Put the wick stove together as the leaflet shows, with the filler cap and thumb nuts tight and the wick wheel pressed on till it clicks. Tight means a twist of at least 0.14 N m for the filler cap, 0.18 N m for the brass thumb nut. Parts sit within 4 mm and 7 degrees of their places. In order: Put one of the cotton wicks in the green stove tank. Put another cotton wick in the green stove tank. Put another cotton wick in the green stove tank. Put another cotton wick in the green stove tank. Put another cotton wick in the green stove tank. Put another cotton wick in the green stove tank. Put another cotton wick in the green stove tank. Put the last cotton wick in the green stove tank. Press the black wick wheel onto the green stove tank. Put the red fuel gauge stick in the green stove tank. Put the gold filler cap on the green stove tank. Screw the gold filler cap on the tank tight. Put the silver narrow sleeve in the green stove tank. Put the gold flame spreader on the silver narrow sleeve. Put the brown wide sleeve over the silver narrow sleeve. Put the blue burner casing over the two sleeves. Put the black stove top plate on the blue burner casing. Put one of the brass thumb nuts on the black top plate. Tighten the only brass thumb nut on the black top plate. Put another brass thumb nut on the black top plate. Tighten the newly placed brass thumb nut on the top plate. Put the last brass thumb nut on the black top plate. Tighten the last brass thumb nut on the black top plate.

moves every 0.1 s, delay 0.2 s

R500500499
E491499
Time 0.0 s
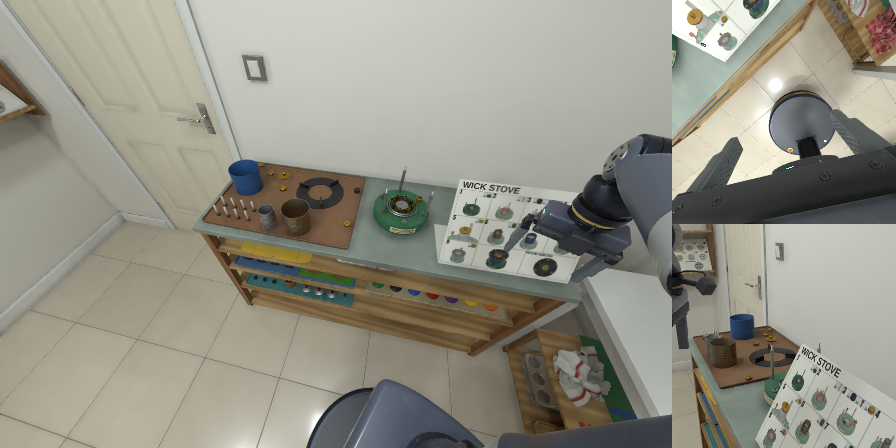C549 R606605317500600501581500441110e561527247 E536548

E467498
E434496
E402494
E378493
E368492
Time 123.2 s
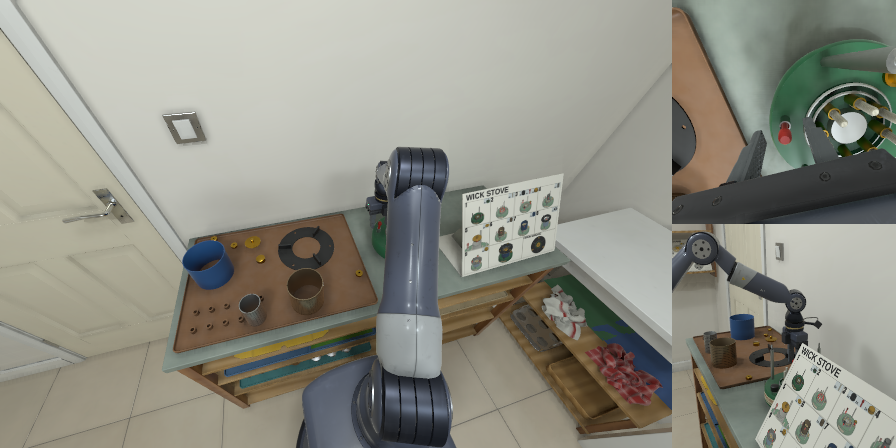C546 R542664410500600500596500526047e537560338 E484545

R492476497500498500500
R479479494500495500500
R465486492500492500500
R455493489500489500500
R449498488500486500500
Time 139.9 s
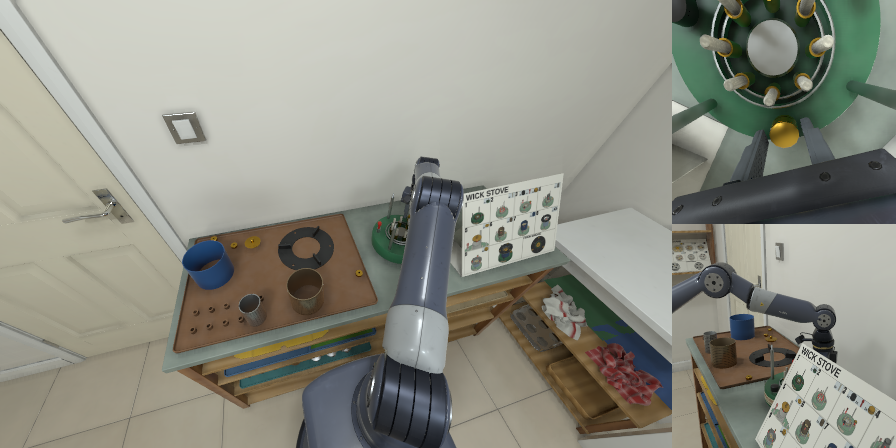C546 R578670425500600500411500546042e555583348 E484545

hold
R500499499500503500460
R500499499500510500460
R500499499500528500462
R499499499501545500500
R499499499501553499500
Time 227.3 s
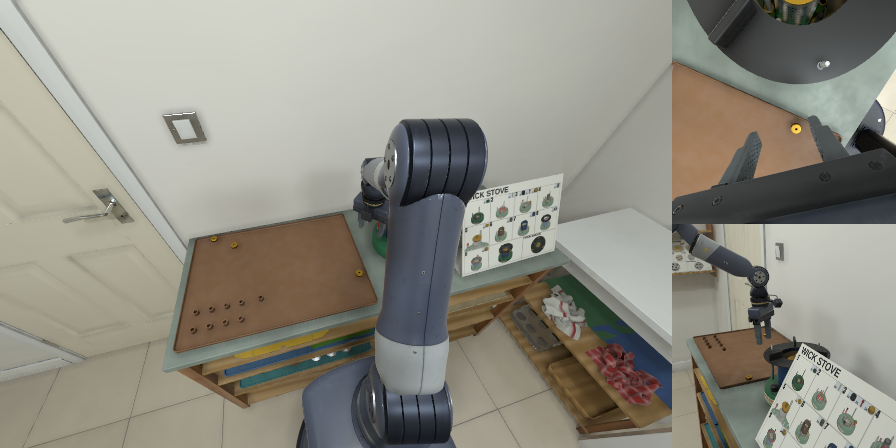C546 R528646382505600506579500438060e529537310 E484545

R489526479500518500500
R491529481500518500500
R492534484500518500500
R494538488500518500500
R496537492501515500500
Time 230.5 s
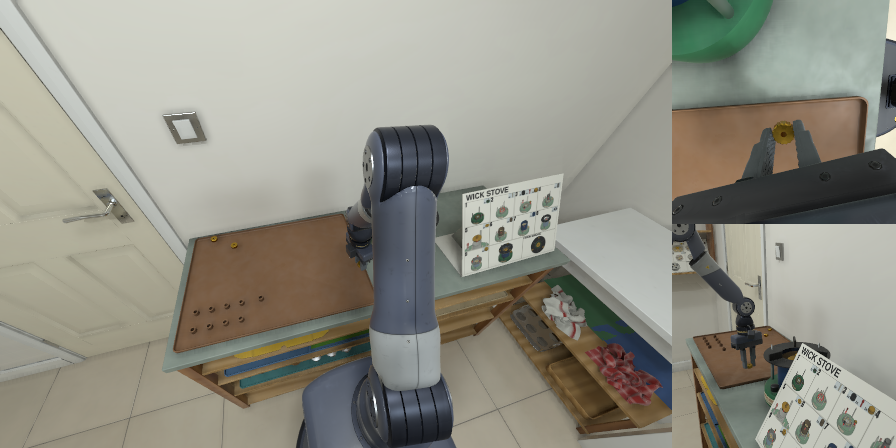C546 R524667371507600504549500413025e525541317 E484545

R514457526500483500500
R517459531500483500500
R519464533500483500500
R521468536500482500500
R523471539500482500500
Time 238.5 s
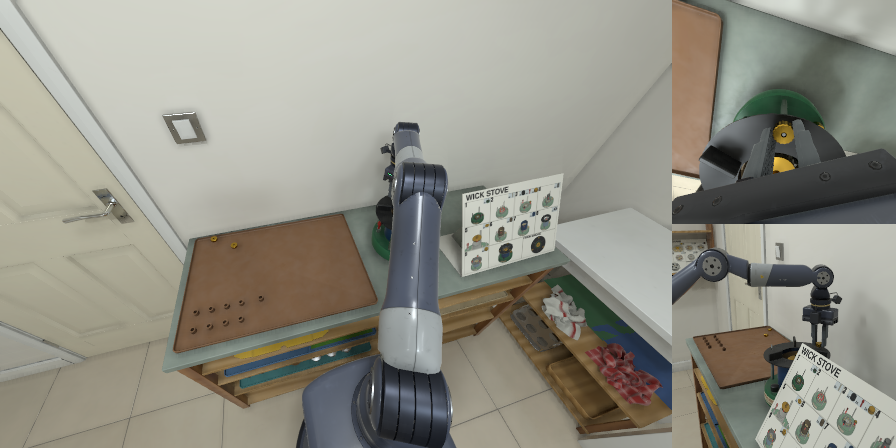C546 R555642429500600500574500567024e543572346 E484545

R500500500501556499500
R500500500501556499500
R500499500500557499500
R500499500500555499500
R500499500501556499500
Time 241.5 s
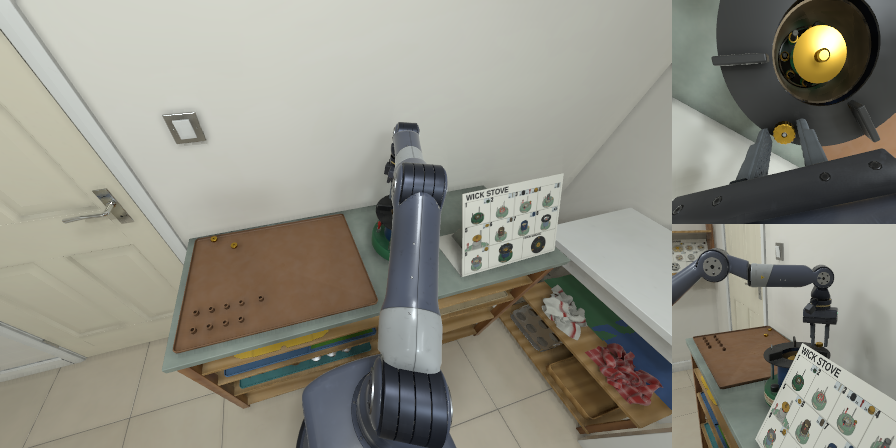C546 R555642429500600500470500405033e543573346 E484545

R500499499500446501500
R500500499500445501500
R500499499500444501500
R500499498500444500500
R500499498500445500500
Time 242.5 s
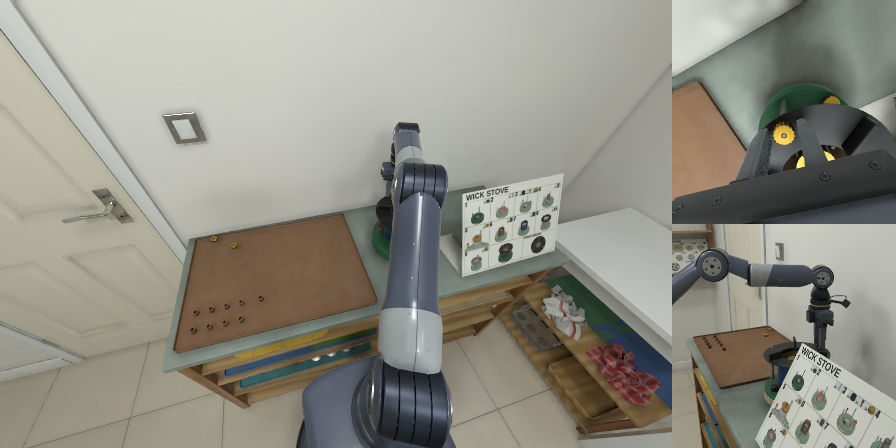C546 R555642429500600500598500522033e543572346 E484545

R500499499500445500500
R500499499500445501500
R500499499500446501500
R500499499500445500500
R500499499500444500500
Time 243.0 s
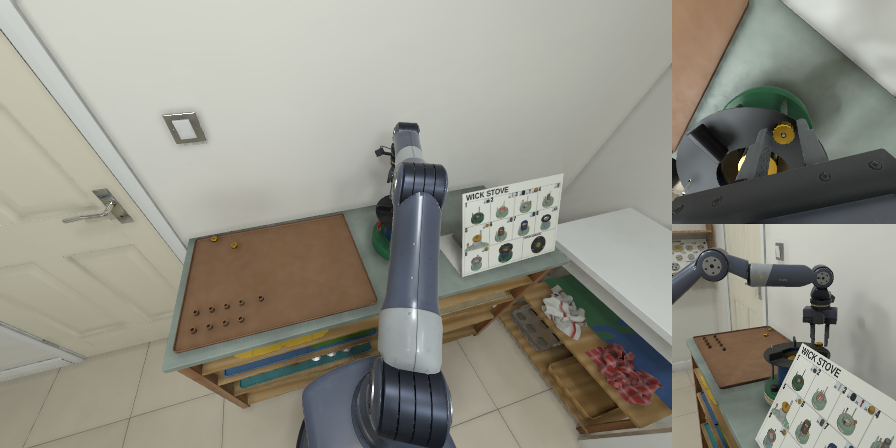C546 R555642429499600500520500598033e543572346 E484545

R500500499500445500500
R500500499500444500500
R500499499500444501500
R500499499500448501500
R500499499500469500500
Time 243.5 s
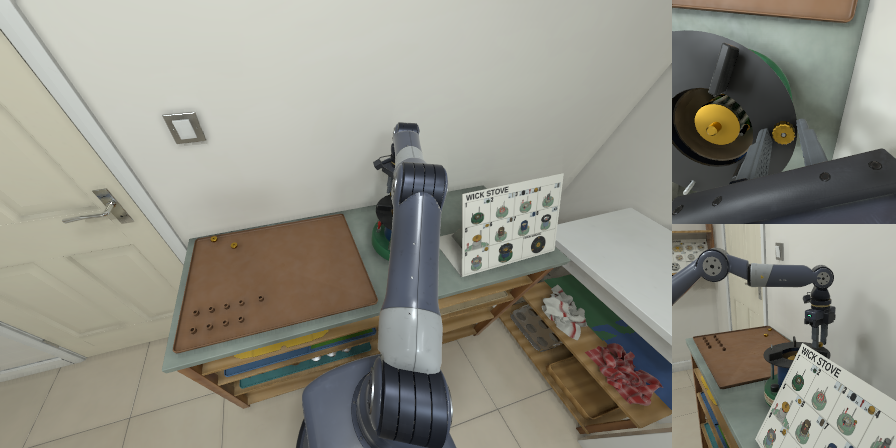C546 R555642429500600500425500566033e543573346 E484545

R500499499500488500500
hold
hold
R500499499500504500467
R500499499500511500500
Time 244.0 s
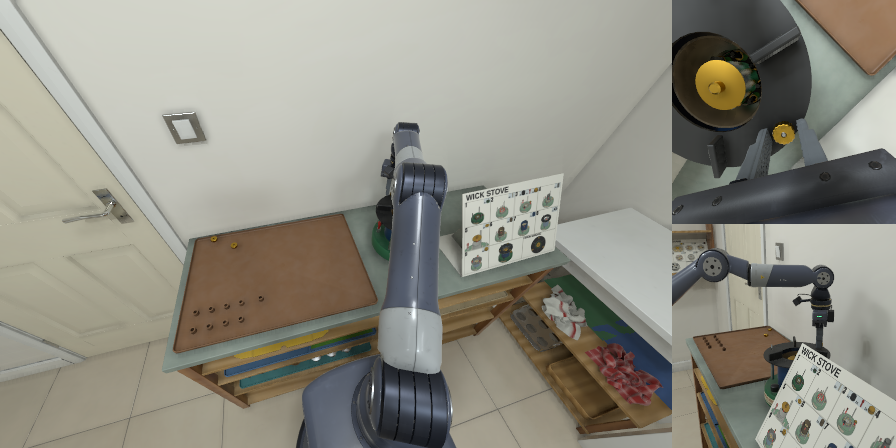C546 R555642429500600500405500533033e543573346 E484545

R500499499501528500500
R500499499501546499500
R500499499500554499500
R500499499500555500500
R500499499500555500500
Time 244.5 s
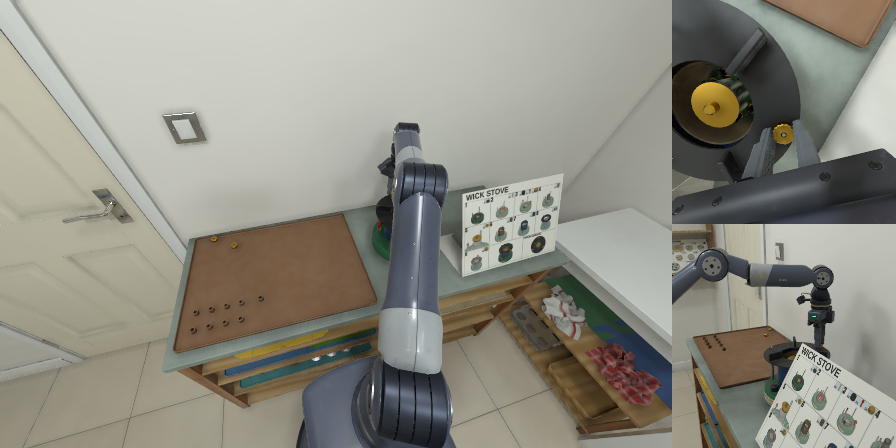C546 R555642429500600500434500575024e543572346 E484545

R500499499500555499500
R500499499500556499500
R500499499500556499500
R500499499500556500500
R500499499500556500500
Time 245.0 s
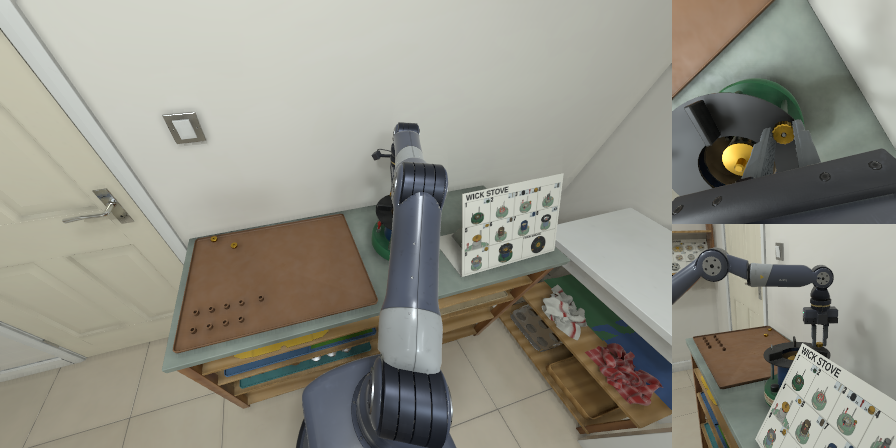C546 R555642429500600500521500598024e543572346 E484545

R500499500500556499500
R500499500500555499500
R500499500501556499500
R500499500501555499500
R500499500501556499500
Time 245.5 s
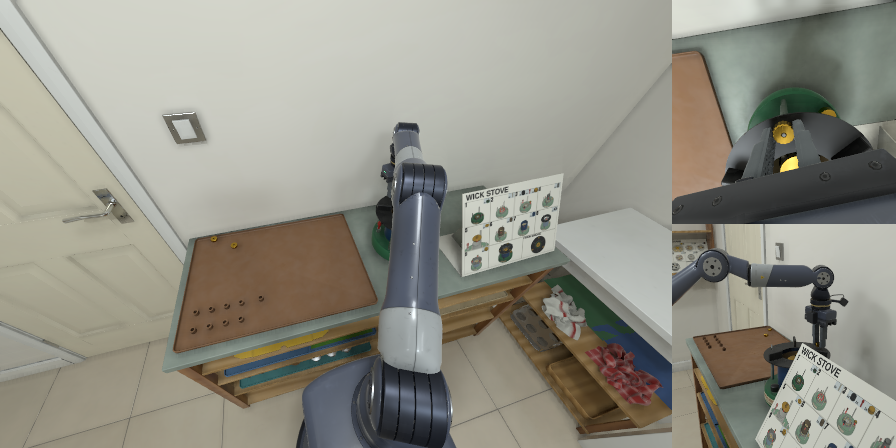C546 R555642429500600499595500531024e543573346 E484545

R500499500501556499500
R500499500501555499500
R500499500501555499500
R501499500500556499500
R501499500500556499500
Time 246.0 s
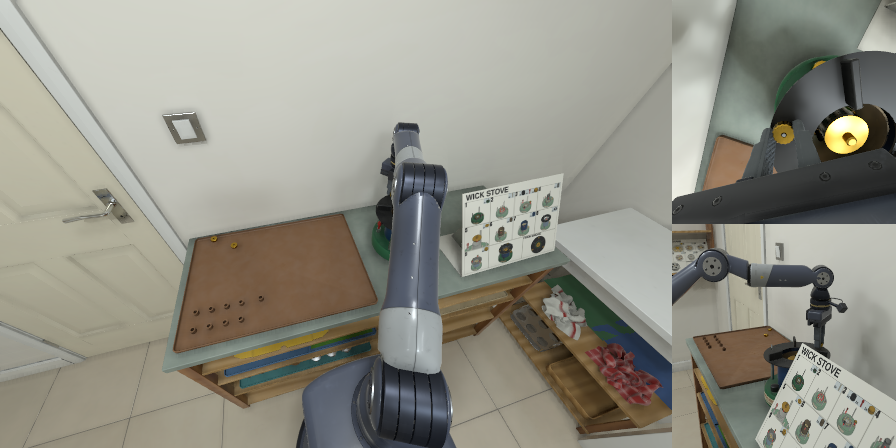C546 R555642429500600500567500426024e543572346 E484545

R501499499500556499500
R501499499501555499500
R501499499500556499500
R501499499500556499500
R500499499500556499500
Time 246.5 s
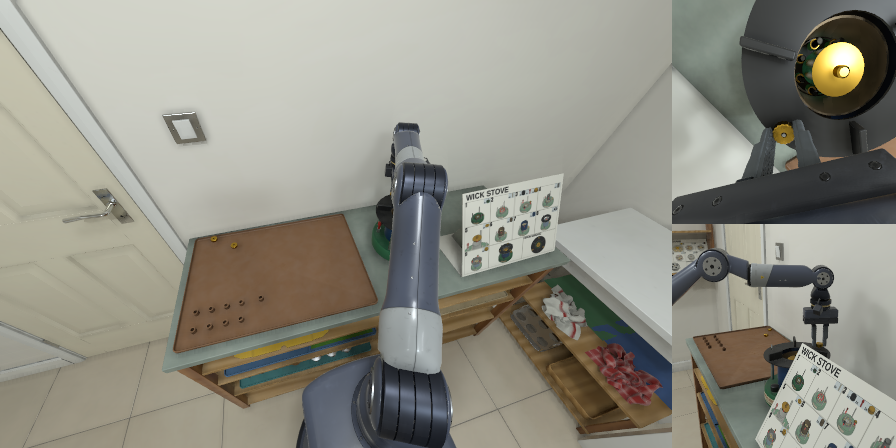C546 R555643429500600500470500405024e543573346 E484545

R500499499500555499500
R500499499500555499500
R500499499500552499500
R500499499500533499500
R500499499500511499500
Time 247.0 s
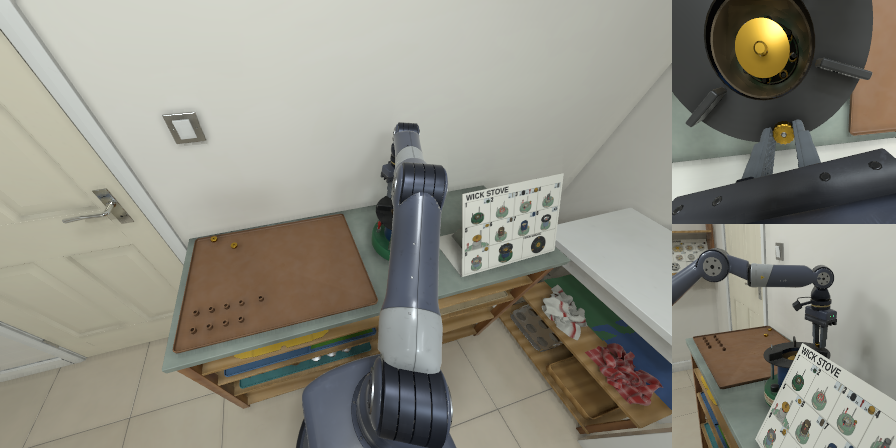C546 R555643429499600500405499468024e543573346 E484545

hold
hold
R500499499501497500515
R500499499501490500509
R500499499500472500500
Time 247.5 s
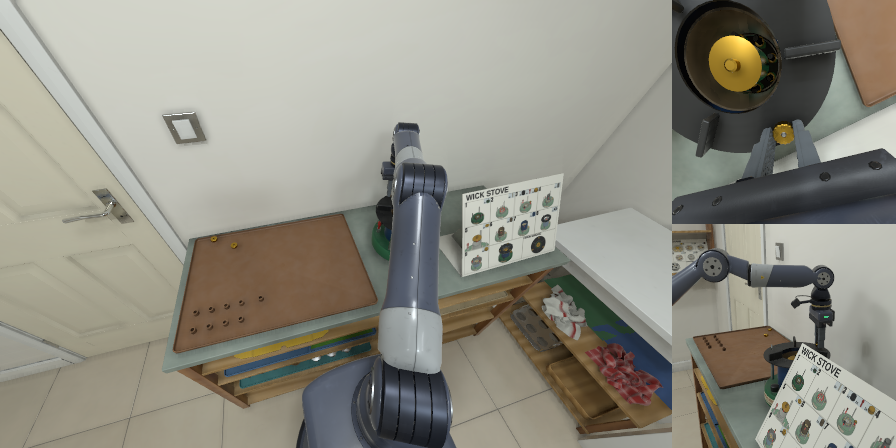C546 R555643429500600500400500496024e543573346 E484545

R500499499500455500500
R500499499500446500500
R500499499500444500500
R500499499500445501500
R501499498500444501500
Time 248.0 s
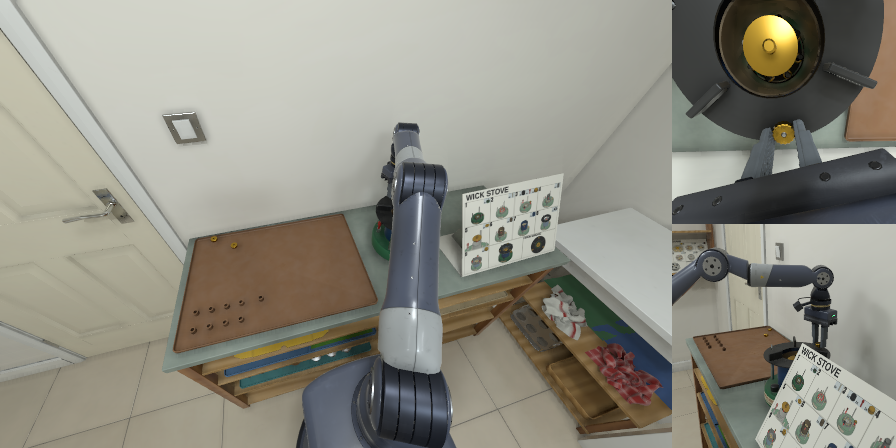C546 R555643429500600500426500433033e543573346 E484545

R501499499500445500500
R500499499500444500500
R499499499500444501500
R500499499500445501500
R501499499500445500500
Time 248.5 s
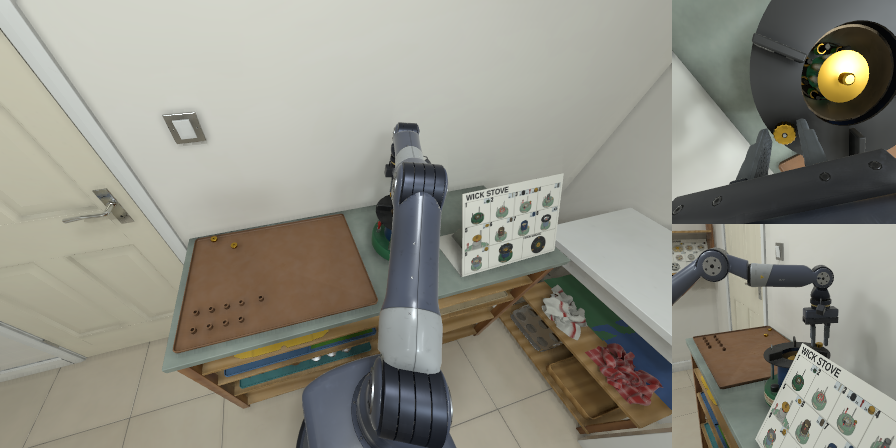C546 R555642429500600500511500401033e543572346 E484545

R500500499500444500500
R500499499500444500500
R500499499500445500500
R500499499500444501500
R500499499499445501500
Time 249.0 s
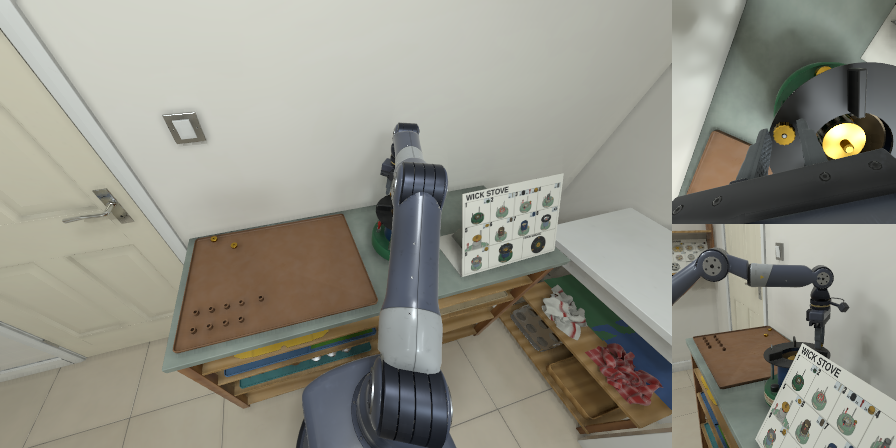C546 R555642429500600500595500470033e543572346 E484545

R500499499500445500500
R500500499500445500500
R500499498500445500500
R500499499500445501500
R500499499500444501500
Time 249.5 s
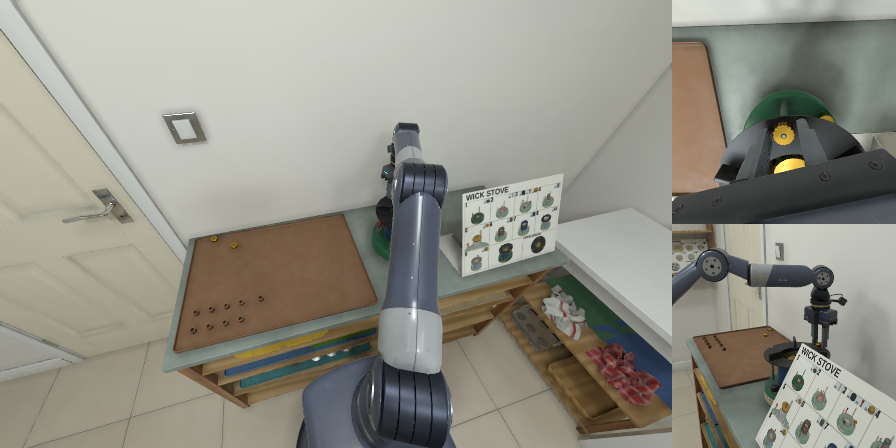C546 R555643429500600500580500559033e543573346 E484545

R500499499500446500500
R500499499500445500500
R500499499500444500500
R500500499500444501500
R500499499500444501500
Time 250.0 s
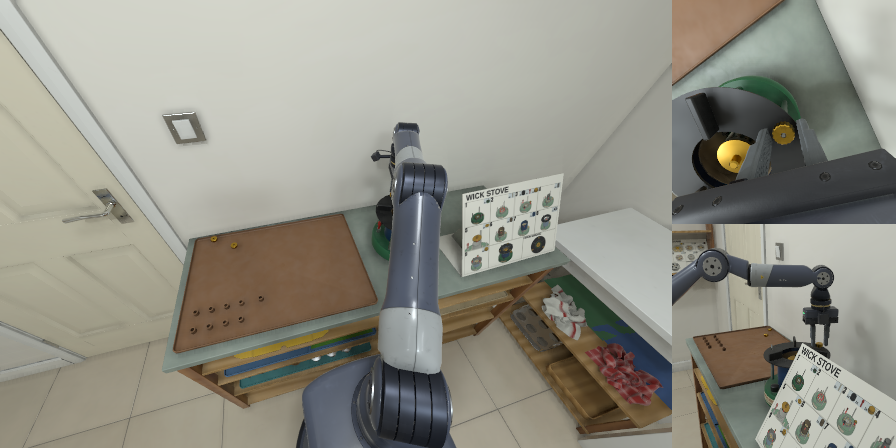C546 R555642429500600500480500598033e543573346 E484545

R500499499500444500500
R500499499500449500500
R500499499500468501500
R501499499500489501500
hold
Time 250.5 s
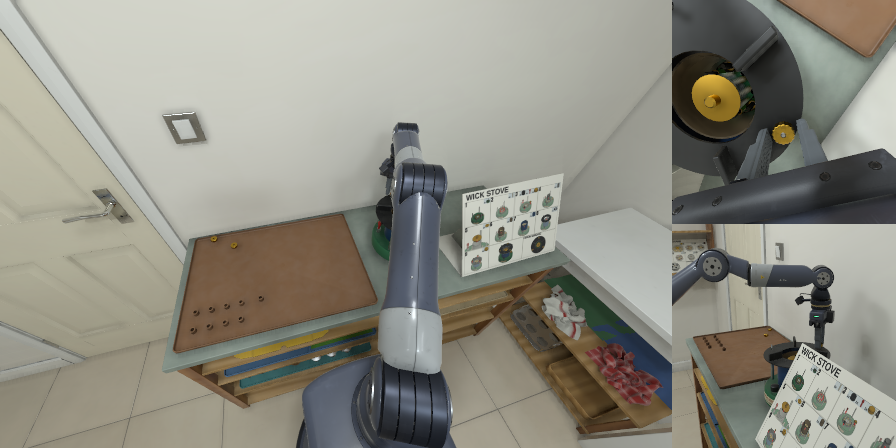C546 R555643429500600500407500537033e543573346 E484545

hold
R499499499501504500467
R500499499501510499500
R500499499500528499500
R500499499500545500500
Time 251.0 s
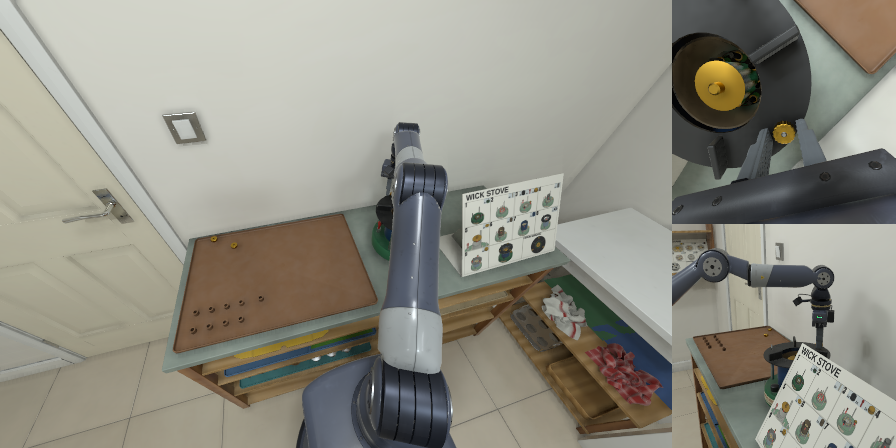C546 R555643429500600500407500537026e543572346 E484545

R500499499500554500500
R500499499500555499500
R500499499500556499500
R500499499500555499500
R500499499500556500500
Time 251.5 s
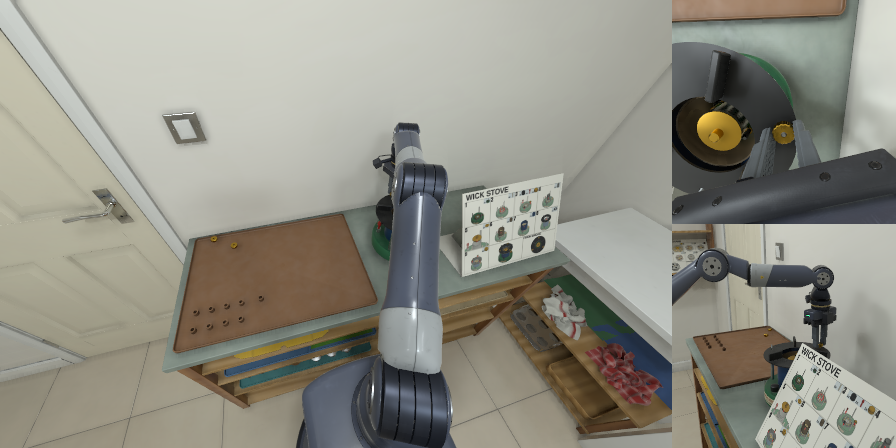C546 R555643429500600500469500595025e543572346 E484545

R500499499500556500500
R500499499500556499500
R500499500500556499500
R500499500500556499500
R500499500501556500500
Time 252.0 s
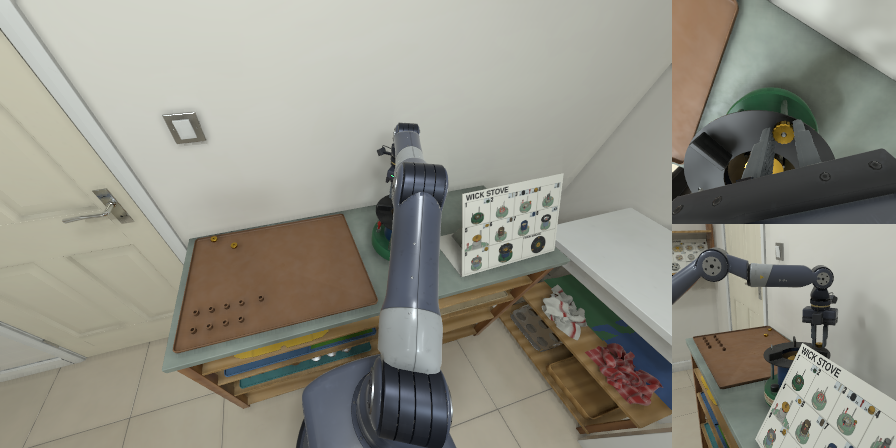C546 R555643429500600500567500574025e543573346 E484545

R500499500501556499500
R500499500501556499500
R500499500501556499500
R500499500501555499500
R500499500501556499500
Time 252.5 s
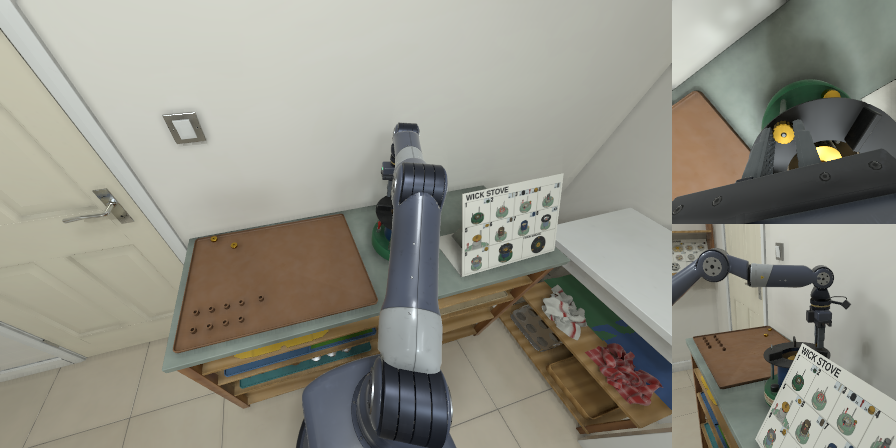C546 R555643429500600499599500489025e543573346 E484545

R500499500500555499500
R501499500500555499500
R501499500501556499500
R501499500501556499500
R501499499500556499500
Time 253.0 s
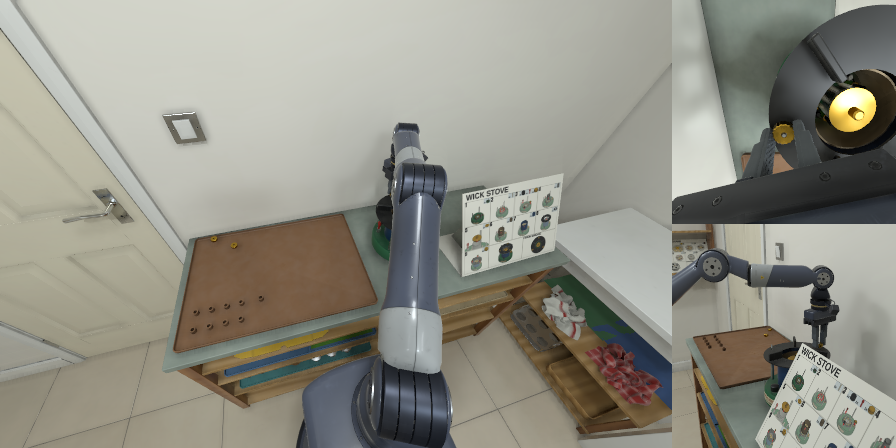C546 R555643429500600500532500405025e543573346 E484545

R501499499500556499500
R501499499500556499500
R501499499501556499500
R501499499501555499500
R500499499500556499500
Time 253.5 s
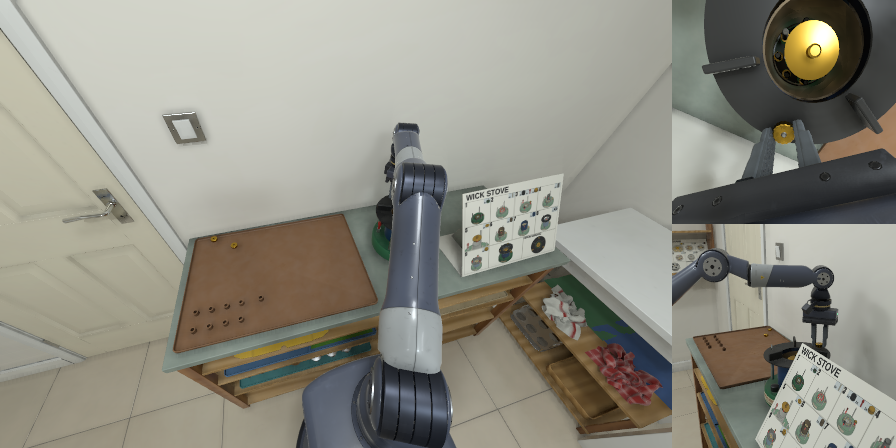C546 R555643429500600500433500425025e543573346 E484545

R500499499500552499500
R500499499500532500500
R500499499500511500500
hold
hold
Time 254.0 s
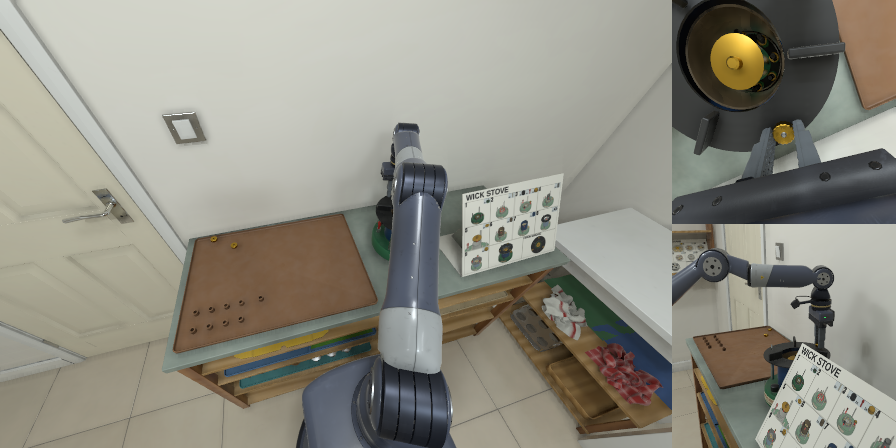C546 R555643429500600500400500495025e543573346 E484545

R500499499500497500514
R500499499500490500508
R500499499500472500500
R500499499500454500500
R500499499500446501500
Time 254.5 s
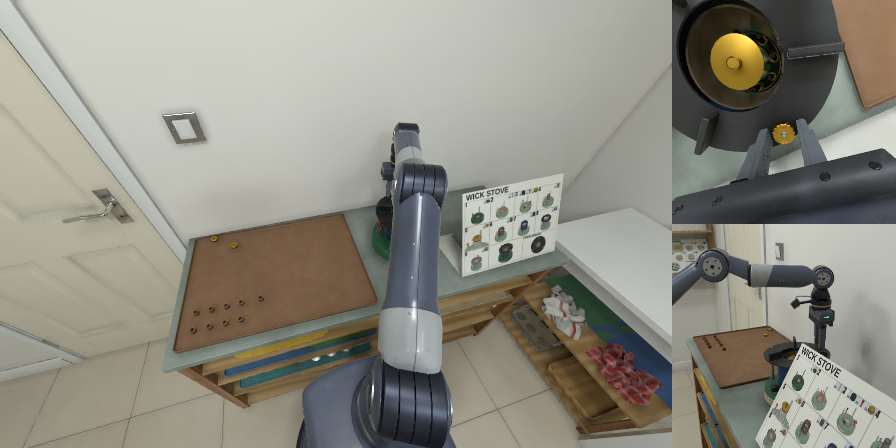C546 R555643429500600500400500491033e543573346 E484545

R500499499500445501500
R500500499500444501500
R500500499500445500500
R500499499500444500500
R500499498500444501500
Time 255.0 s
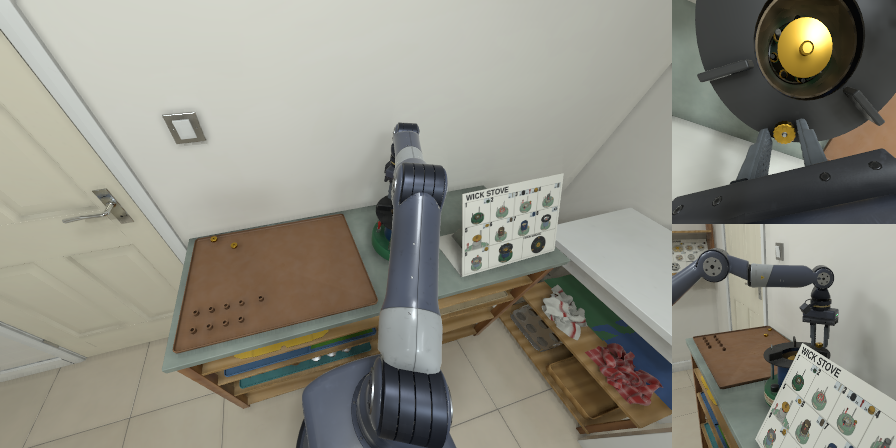C546 R555643429500600500460500408033e543573346 E484545

R500499498500445501500
R501499499500445501500
R500499499500445500500
R500499499500445500500
R500499499500445501500
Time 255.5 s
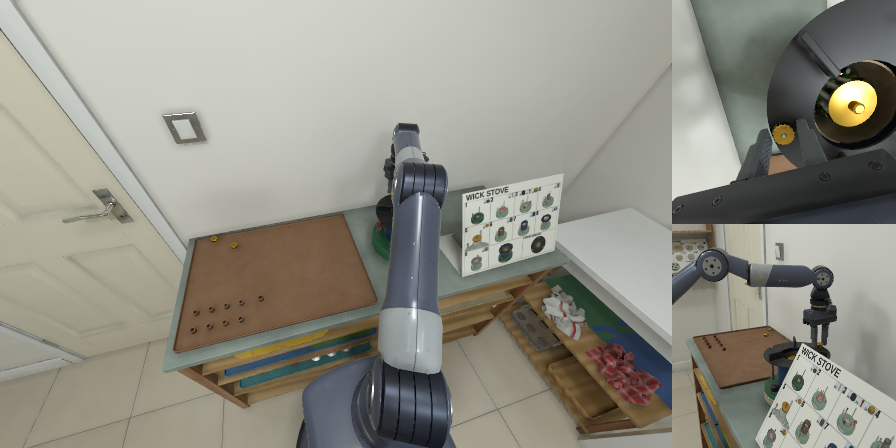C546 R555643429500600500559500420033e543572346 E484545

R500499499500444501500
R500499499500445500500
R500499499500444500500
R500499499500444500500
R500499499500445500500
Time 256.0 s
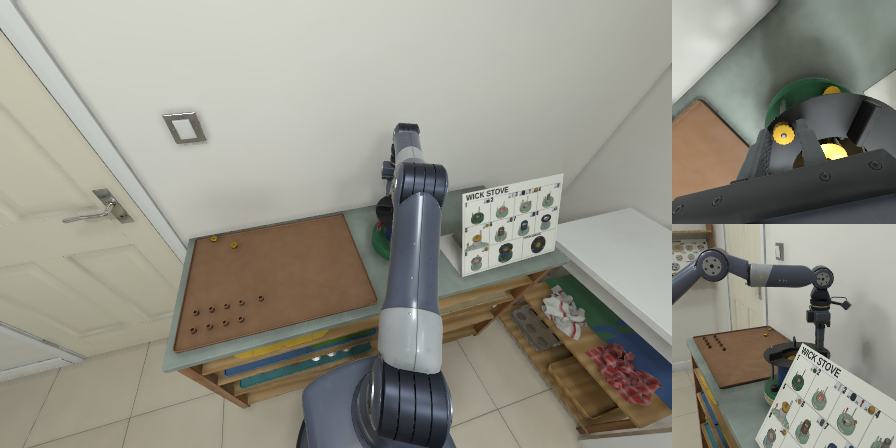C546 R555643429500600500600500500033e543572346 E484545

R500499499500445501500
R500499499500445501500
R500499499500445500500
R500499499500444500500
R500499499500445500500
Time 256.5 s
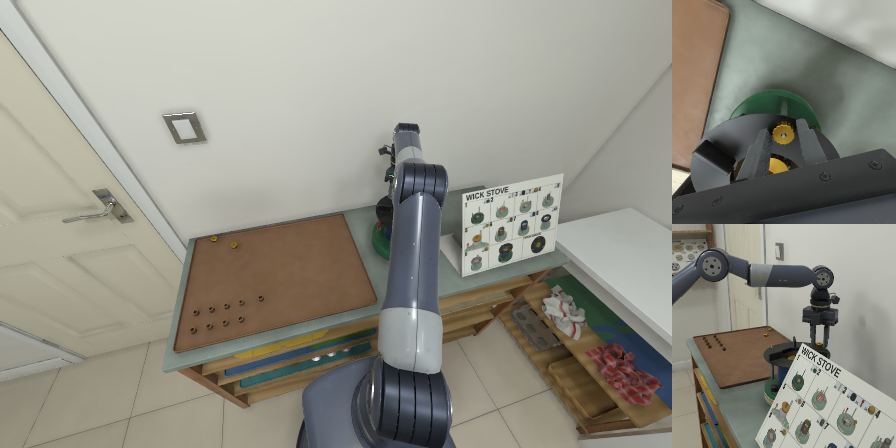C546 R555643429500600500540500592033e543572346 E484545

R500500499500445500500
R500499499500445500500
R500499499500444501500
R500499499500444501500
R500500499500449500500
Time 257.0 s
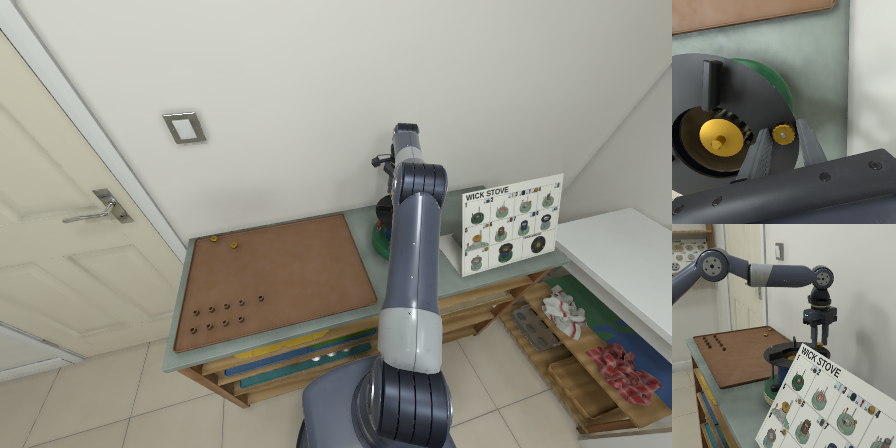C546 R555643429500600500451500587033e543572346 E484545

R500499499500467500500
R500499499500487500500
hold
hold
R500499499500504500467
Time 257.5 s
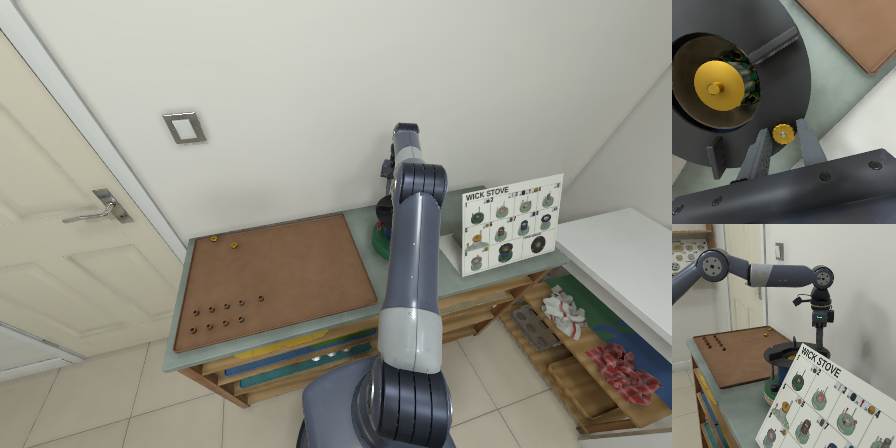C546 R555643429500600500405500533033e543573346 E484545

R500499499500511500500
R500499499500528500500
R500499499500546500500
R500499499501554500500
R500499499500555499500
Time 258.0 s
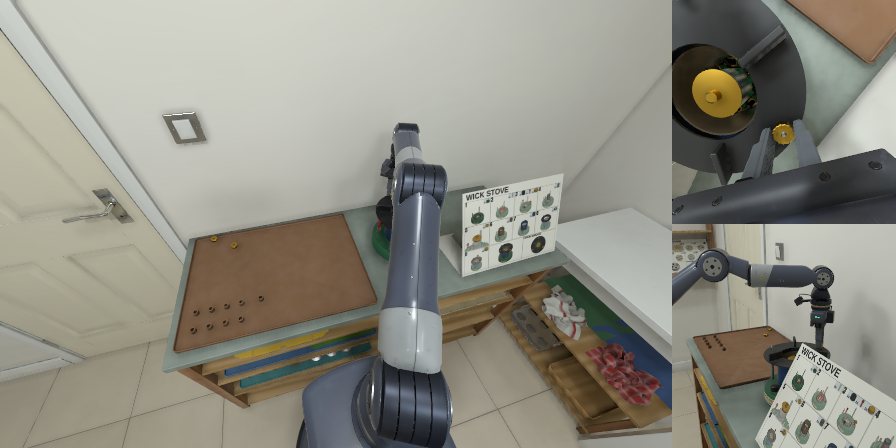C546 R555643429500600500420500560025e543573346 E484545

R500499499500555499500
R500499499500556499500
R500499499500556499500
R500499499500555500500
R500499499500556500500
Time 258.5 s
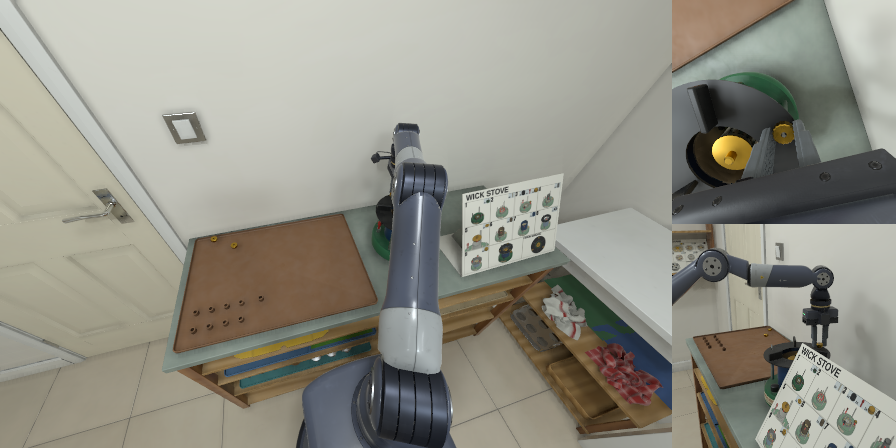C546 R555643429500600500511500599025e543573346 E484545

R500499499500554499500
R500499500500554499500
R500499500501556499500
R500499500501557499500
R500499500501556499500
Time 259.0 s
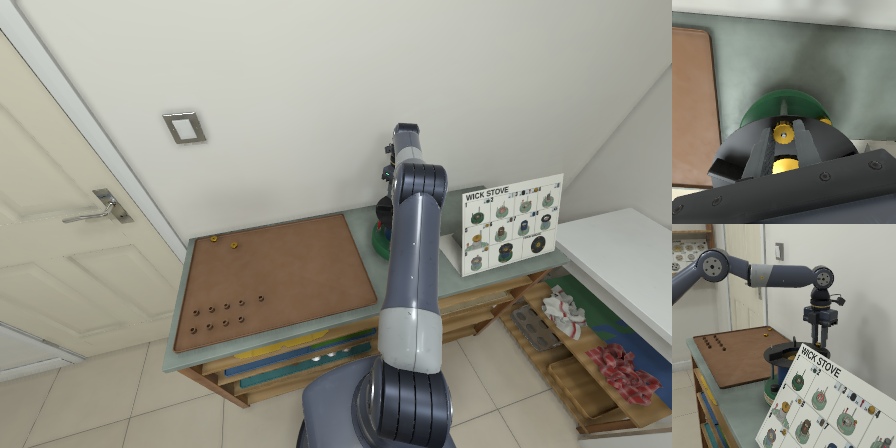C546 R555643429500600499591500541025e543573346 E484545

R500499500501555499500
R500499500501556499500
R500499500501555499500
R500499500500555499500
R501499500500555499500
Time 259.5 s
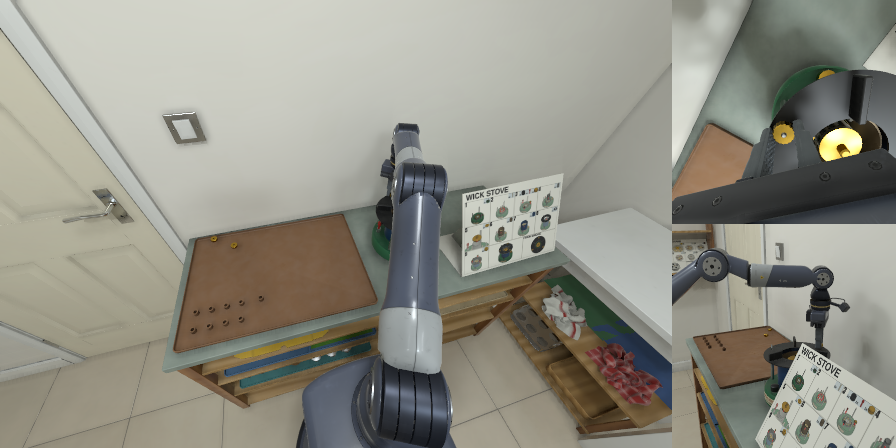C546 R555643429500600500581500441025e543572346 E484545

R501499500500555499500
R501499499501556499500
R501499499501556499500
R501499499500556499500
R501499499500556499500
